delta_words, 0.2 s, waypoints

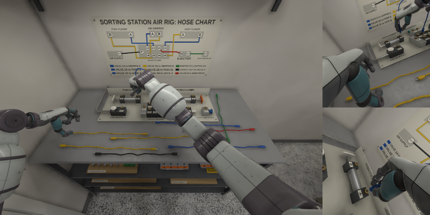R -164 554 723, 5 93 36, -66 -24 71, 0, tips 20 49 152, 35 72 156, 8 60 152. L -458 548 406, 26 96 5, -1 5 -100, 35, tips 24 -20 140, 23 -97 141, 8 -54 93. Base. Head 0 45. Camera 664, 0 71 71, 100 0 0

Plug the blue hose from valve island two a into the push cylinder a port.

R left 1 down 4 near 4 tipaway 1 tipleft 2t504514495i497489496m500496498 L right 0 open 1t500500500i500499500m501500500 B500500500
